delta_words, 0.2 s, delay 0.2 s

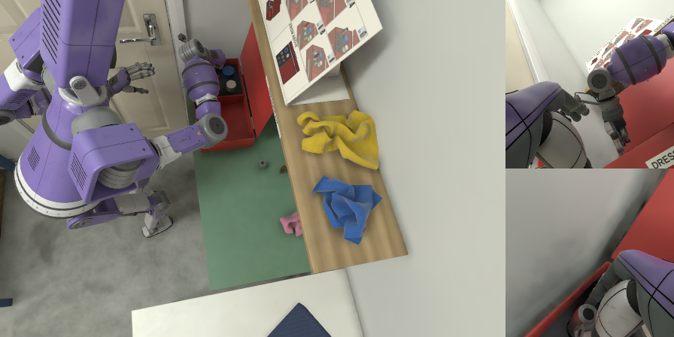R -55 1033 838, -11 98 18, 87 0 50, 13, tips 15 27 124, 15 64 125, 7 45 63, -10 42 56. L -294 1012 726, 87 37 32, -35 93 -13, 96, tips 15 12 123, 21 -106 124, 4 -106 125, -13 -107 122. Base. Camera 1113, 10 93 36, 99 -11 0

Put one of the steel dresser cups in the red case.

R left 1 down 8 tipaway 0 close 13t501515496i502485495m500500500r500500501 L right 0t500500500i500500500m500500500 B500500500
